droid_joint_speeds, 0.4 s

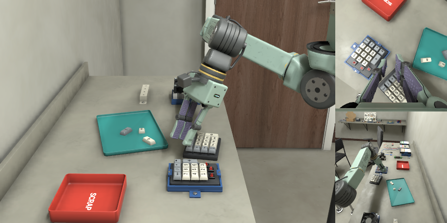R joints 36 103 -67 132 -88 87 54, 582 234 78, 36 23 -90, 70 -71 10, 22. Torso joints 573. Base. Camera 467 1071 498, 17 -91 -39, -98 -18 -1

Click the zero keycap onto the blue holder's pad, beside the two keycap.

[0.28, -0.03, -0.05, -0.03, -0.18, -0.06, -1.91, 0.82, 0.000, 0.000, 0.000, 0.000]
